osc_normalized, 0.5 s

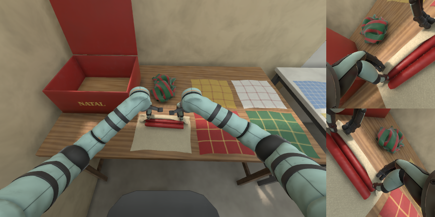R 508 -87 844, -20 -3 -98, 97 13 -20, 17, tips 12 24 104, 18 54 106, 4 54 105. L 518 72 843, -20 0 -98, -98 3 20, 18, tips 12 -24 105, 18 -54 105, 3 -54 105. Base. Head 0 46. Camera 122 0 1395, 63 0 -78, 0 -100 0

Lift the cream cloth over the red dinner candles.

[-0.002, -0.002, -0.012, 0.000, 0.000, 0.000, 0.56, 0.000, 0.000, 0.000, 0.000, 0.000, 0.000, 0.000, 0.000, 0.000, -0.002, -0.002, -0.008, 0.000, 0.000, 0.000, 0.56, 0.000, 0.000, 0.000, 0.000, 0.000, 0.000, 0.000, 0.000, 0.000, 0.000, 0.000, 0.000, 0.000, 0.000]
